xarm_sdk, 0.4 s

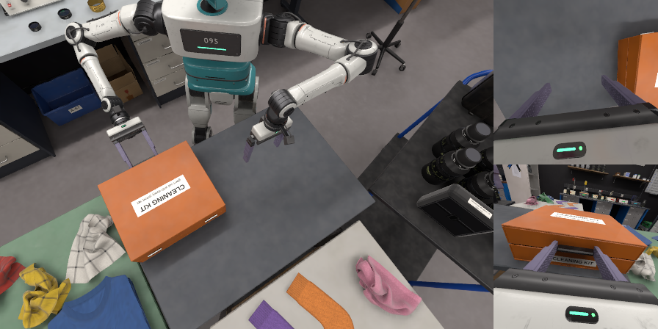R 504 -232 933, 78 58 -24, 60 -80 0, 90. L 451 210 1012, 9 -11 -99, 60 -79 14, 128. Base. Camera 863 147 1849, -39 1 -92, -8 100 5
right.set_servo_cartesian([504.3, -231.8, 932.9, 179.5, -75.9, 37.4])
right.set_gripper_position(597)
left.set_servo_cartesian([451.2, 209.7, 1011.9, 171.8, -0.2, 37.1])
left.set_gripper_position(849)
base.move(0.0, 0.0, 0.0)

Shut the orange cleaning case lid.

right.set_servo_cartesian([504.3, -231.8, 925.6, 180.5, -75.0, 36.4])
right.set_gripper_position(530)
left.set_servo_cartesian([451.8, 209.8, 1011.7, 171.8, -0.2, 37.1])
